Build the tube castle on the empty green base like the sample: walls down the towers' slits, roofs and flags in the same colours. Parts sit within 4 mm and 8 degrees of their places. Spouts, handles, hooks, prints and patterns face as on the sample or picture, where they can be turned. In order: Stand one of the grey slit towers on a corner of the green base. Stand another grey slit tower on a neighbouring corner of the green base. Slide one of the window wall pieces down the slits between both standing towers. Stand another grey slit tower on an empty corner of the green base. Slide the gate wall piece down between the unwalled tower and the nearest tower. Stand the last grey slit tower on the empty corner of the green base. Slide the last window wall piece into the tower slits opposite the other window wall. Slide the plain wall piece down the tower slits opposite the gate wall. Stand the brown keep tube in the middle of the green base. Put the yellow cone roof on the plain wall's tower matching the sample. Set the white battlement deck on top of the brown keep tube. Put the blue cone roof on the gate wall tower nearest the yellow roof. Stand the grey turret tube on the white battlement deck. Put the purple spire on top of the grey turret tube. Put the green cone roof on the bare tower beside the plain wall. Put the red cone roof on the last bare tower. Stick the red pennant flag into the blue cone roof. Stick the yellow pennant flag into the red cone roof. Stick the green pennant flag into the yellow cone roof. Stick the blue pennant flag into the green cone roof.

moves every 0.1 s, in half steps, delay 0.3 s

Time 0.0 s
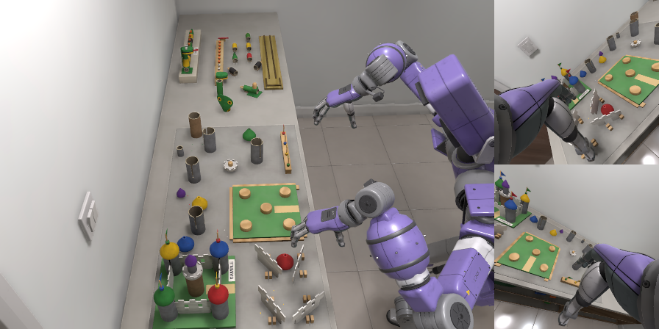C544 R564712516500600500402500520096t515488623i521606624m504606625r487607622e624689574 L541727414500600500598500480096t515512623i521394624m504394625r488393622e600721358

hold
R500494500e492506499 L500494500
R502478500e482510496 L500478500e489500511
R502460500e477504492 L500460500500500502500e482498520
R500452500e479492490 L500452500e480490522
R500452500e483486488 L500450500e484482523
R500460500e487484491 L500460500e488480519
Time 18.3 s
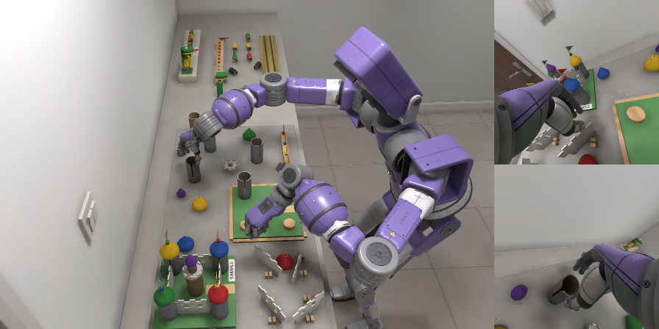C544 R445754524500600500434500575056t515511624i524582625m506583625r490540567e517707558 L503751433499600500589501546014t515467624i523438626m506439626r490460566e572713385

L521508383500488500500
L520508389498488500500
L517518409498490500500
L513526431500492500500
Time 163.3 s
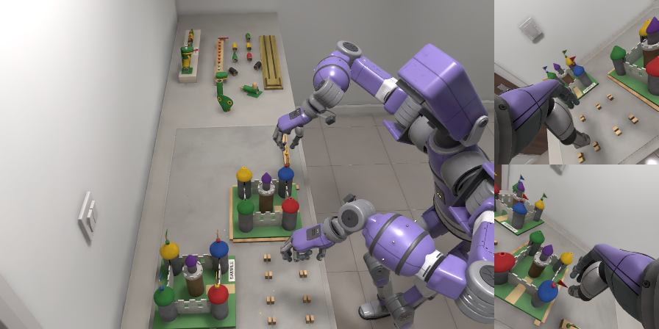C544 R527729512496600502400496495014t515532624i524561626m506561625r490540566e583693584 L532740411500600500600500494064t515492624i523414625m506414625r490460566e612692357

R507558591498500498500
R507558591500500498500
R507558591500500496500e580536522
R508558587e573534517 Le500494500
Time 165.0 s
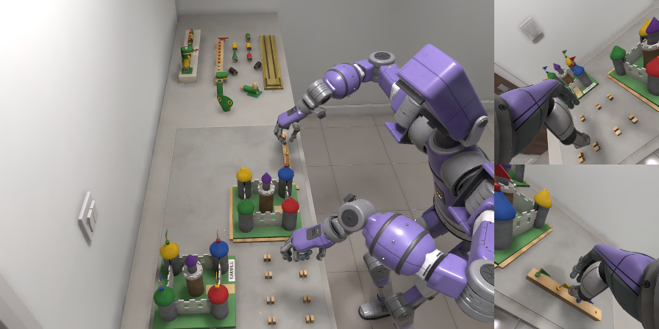C544 R531761553500600500400500495014t515532624i524561626m506561625r490540566e618711597 L532740411500600500600500494064t515492624i523414625m506414625r490460566e612692358

R498524500t500505500i500494500m500495500
R500514498t500505500i500494500m500495500
Rt500505500i500493500m500495500
Rt500505500m500495500
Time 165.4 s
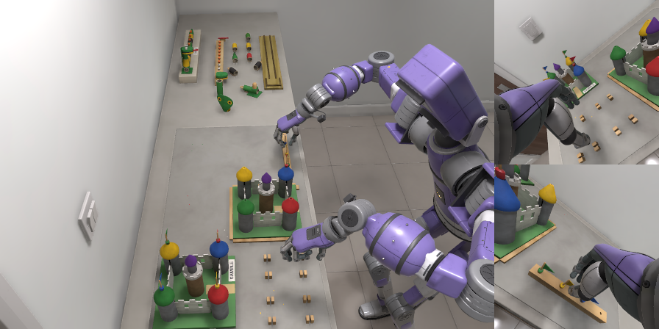C544 R531767553500600500400500491011t515533624i524559626m506560625r490540566e618710597 L532740411500600500600500494064t515492624i523414625m506414625r490460566e612692358

Rt500505500m500495500
Rt500502499i499496498m500499499
Rt500505498i499495498m500499498r500500499
Rr500500497
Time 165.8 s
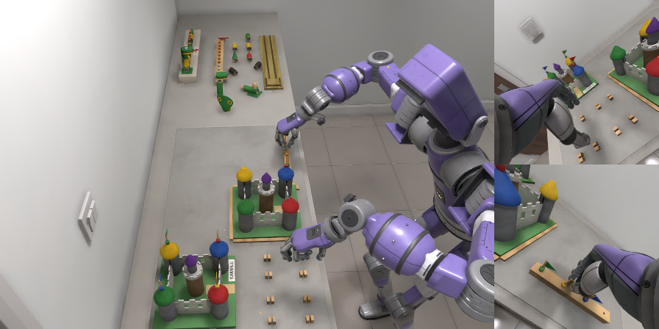C544 R531768553500600500400500492000t515539625i524552626m506554626r490540566e618710597 L532740411500600500600500494064t515492624i523414625m506414625r490460566e612692358

R500498500i499498499m500498499
R500490500r500500497
R500476500
R500454496
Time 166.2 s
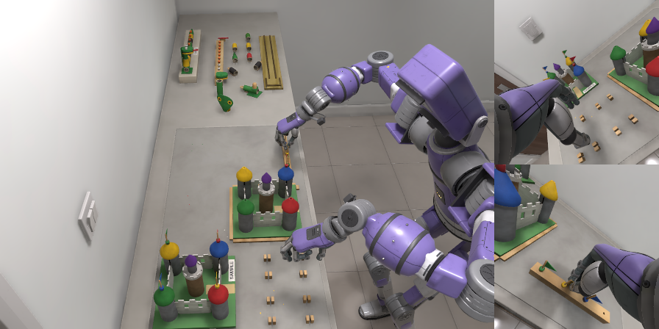C544 R531768553500600500400500492000t515539624i524551625m506554625r490540564e618710597 L532740411500600500600500494064t515492624i523414625m506414625r490460566e612692357

R499436490
R498422476r500501499e482500496
R498416460500502500500
R497416442500504500500
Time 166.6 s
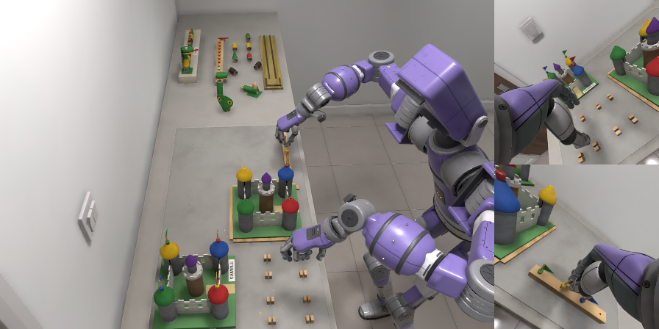C544 R531761553500600500400500492000t515539624i524551625m506554625r490540562e618710597 L532740411500600500600500494064t515492624i523414625m506414625r490460566e612692358

R499418426
R498422415500504500500
R496428413500504500500
R496430413500504500500
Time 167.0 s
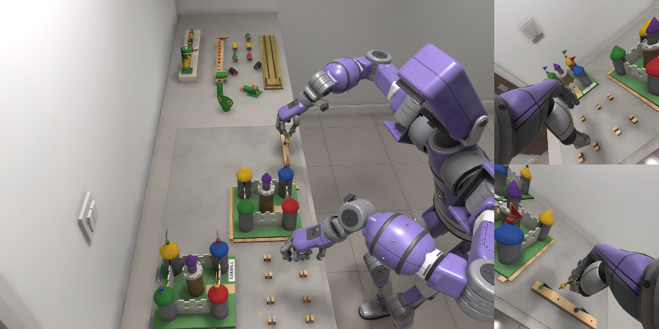C544 R531744543499600500400499493000t515539624i524551625m506554625r490541561e608706596 L532740411500600500600500494064t515492624i523414625m506414625r490460566e612692358

R496428411500504500500
R496432409498504500500e422438451
R497440407498504502500e427434441
R497460405500504502500
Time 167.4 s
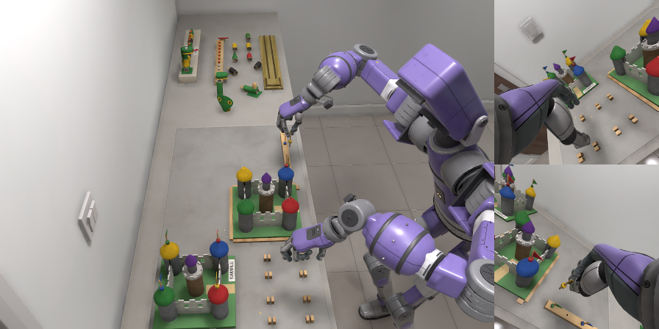C544 R530729525499600500400499496000t515539624i524551625m506554625r490541561e591697589 L532740411500600500600500494064t515492624i523414625m506414625r490460566e612692358

R495480399500504500500
R496504393500504500500
R496518389498506502500e434464409
R496526389498506502500
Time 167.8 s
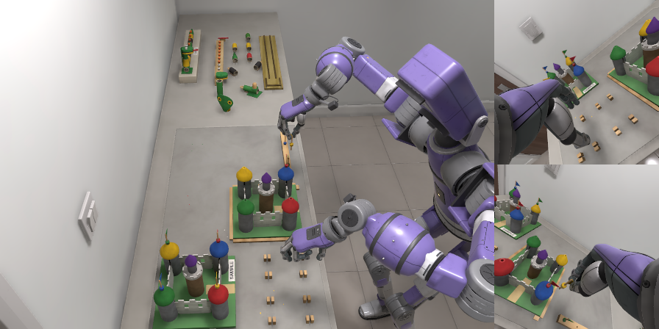C544 R529718506498600500400498499000t515539624i524551625m506554625r490541561e576684575 L532740411500600500600500494064t515492624i523414625m506414625r490460566e612692358

R496528393500506502500
R498536411
R498540436500502502500
R498536460
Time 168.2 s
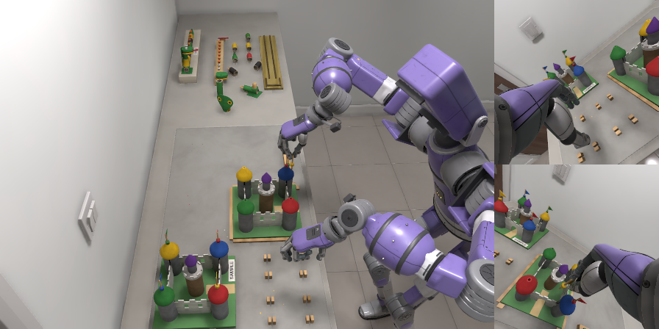C544 R528721483498600499400498503000t515539624i524551625m506554625r490541561e562678555 L532740411500600500600500494064t515492624i523414625m506414625r490460566e612692358

R500526480
R501514492
R500508498
hold
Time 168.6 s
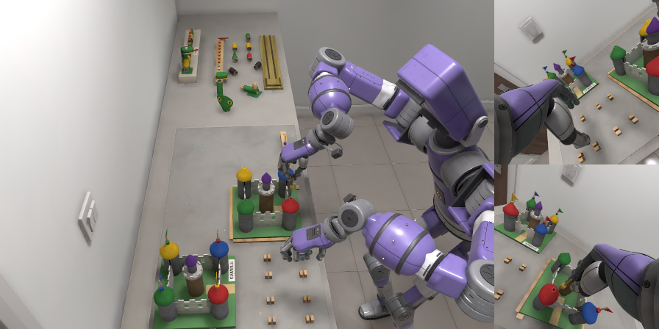C544 R527729471497600500400497505000t515539624i524551625m506554625r490541561e557680546 L532740411500600500600500494064t515492624i523414625m506414625r490460566e612692358

Rt502505498i500498500m500497499
hold
hold
R502502498500506498500
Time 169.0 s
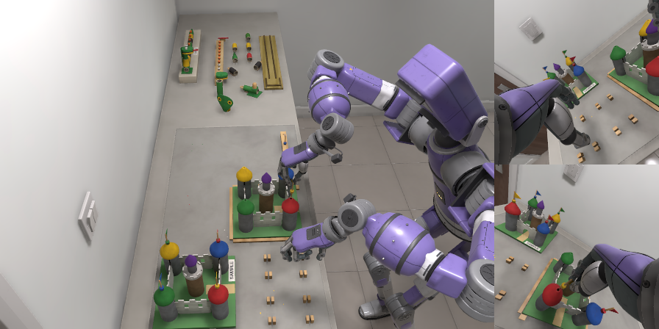C544 R528730470497600500400497505000t515539624i524551625m506554625r490541561e557680545 L532740411500600500600500494064t515492624i523414625m506414625r490460566e612692358

R502504498500510498500
R500508498500510498500
R498512500
R496516502
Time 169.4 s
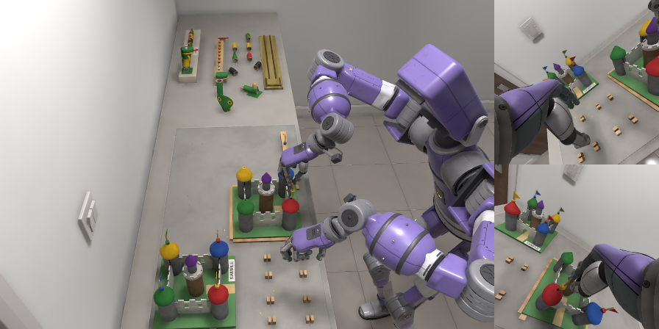C544 R528731470498600500400498507000t516539624i524551626m507553625r490541561e556680544 L532740411500600500600500494064t515492624i523414625m506414625r490460566e612692358

R498518502
R500522502
R502524500t500504499e498504498
R502518500
